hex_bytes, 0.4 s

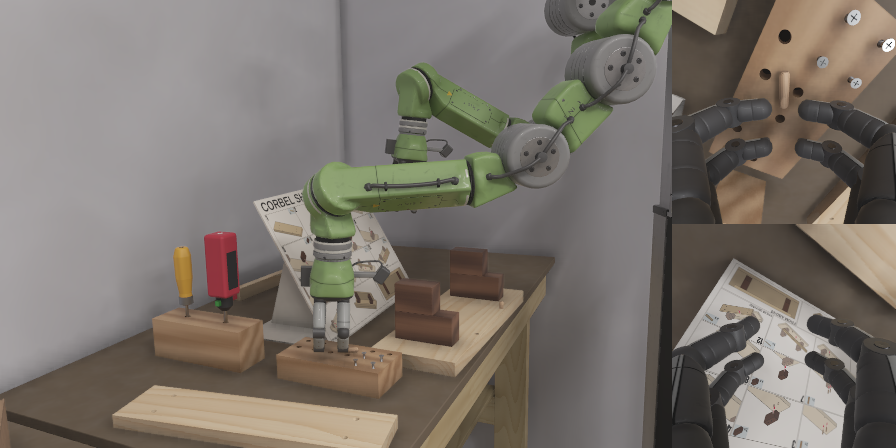R 138 200 1349, -14 99 -1, 9 0 -100, 39, tips 18 -28 147, 18 27 147, -18 27 147, -18 -27 147. L -21 372 961, -5 100 0, 0 0 -100, 19, tips 18 18 130, 18 -17 131, -18 -17 131, -18 17 131. Base. Camera 420, -1 17 98, 100 4 0

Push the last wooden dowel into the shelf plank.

800800800800800800B018008008008008008008008008008008008008007FB823800800800D92800800800800800800800800800800800800800800800
